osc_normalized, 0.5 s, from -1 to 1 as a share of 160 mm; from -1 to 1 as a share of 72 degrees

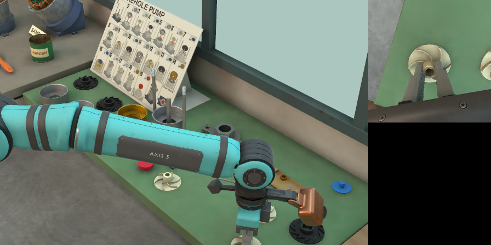R 746 -594 824, 0 0 -100, 75 66 0, 18. Camera 85 -1229 1779, 50 66 -57, 80 -60 0

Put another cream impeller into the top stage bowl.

[0.057, 0.273, 0.371, 0.002, 0.002, -0.111, 0.77]
